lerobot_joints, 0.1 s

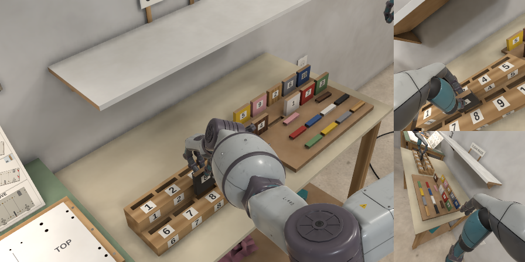R joints 11 62 39 118 88 -87 -19, 508 -531 1081, 0 0 -100, 83 55 0, 119, tips 21 -14 152, 30 130 154, 6 130 155. L joints 97 72 -88 106 57 -45 40, 730 403 907, 3 -1 -100, -99 12 -3, 10, tips 22 -42 153, 30 -72 155, 6 -73 155. Torso joints 473. Base. Camera 98 1066 1824, 53 -55 -64, -75 -66 -7
{"right_j1.pos": 10.6, "right_j2.pos": 62.4, "right_j3.pos": 39.2, "right_j4.pos": 117.5, "right_j5.pos": 88.0, "right_j6.pos": -87.5, "right_j7.pos": -19.4, "right_grip.pos": 100, "right_thumb_x.pos": 21.3, "right_thumb_y.pos": -13.6, "right_thumb_z.pos": 151.9, "right_index_x.pos": 29.9, "right_index_y.pos": 129.6, "right_index_z.pos": 153.6, "right_middle_x.pos": 5.8, "right_middle_y.pos": 130.3, "right_middle_z.pos": 154.5, "left_j1.pos": 97.0, "left_j2.pos": 72.1, "left_j3.pos": -88.4, "left_j4.pos": 105.8, "left_j5.pos": 56.8, "left_j6.pos": -44.6, "left_j7.pos": 40.3, "left_grip.pos": 8, "left_thumb_x.pos": 21.6, "left_thumb_y.pos": -42.1, "left_thumb_z.pos": 153.1, "left_index_x.pos": 30.0, "left_index_y.pos": -71.7, "left_index_z.pos": 155.3, "left_middle_x.pos": 5.6, "left_middle_y.pos": -72.6, "left_middle_z.pos": 154.7, "t1.pos": 472.7, "forward.pos": 0.0, "left.pos": 0.0, "turn_left.pos": 0.0}

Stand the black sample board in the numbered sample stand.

{"right_j1.pos": 10.6, "right_j2.pos": 62.4, "right_j3.pos": 39.2, "right_j4.pos": 117.5, "right_j5.pos": 88.0, "right_j6.pos": -87.5, "right_j7.pos": -19.4, "right_grip.pos": 100, "right_thumb_x.pos": 21.2, "right_thumb_y.pos": -13.5, "right_thumb_z.pos": 151.9, "right_index_x.pos": 30.0, "right_index_y.pos": 129.5, "right_index_z.pos": 153.6, "right_middle_x.pos": 5.7, "right_middle_y.pos": 130.2, "right_middle_z.pos": 154.5, "left_j1.pos": 96.7, "left_j2.pos": 72.1, "left_j3.pos": -88.5, "left_j4.pos": 105.9, "left_j5.pos": 55.9, "left_j6.pos": -44.3, "left_j7.pos": 40.9, "left_grip.pos": 0, "left_thumb_x.pos": 23.6, "left_thumb_y.pos": -59.2, "left_thumb_z.pos": 147.5, "left_index_x.pos": 29.2, "left_index_y.pos": -58.6, "left_index_z.pos": 151.1, "left_middle_x.pos": 6.0, "left_middle_y.pos": -67.7, "left_middle_z.pos": 151.9, "t1.pos": 472.7, "forward.pos": 0.0, "left.pos": 0.0, "turn_left.pos": 0.0}
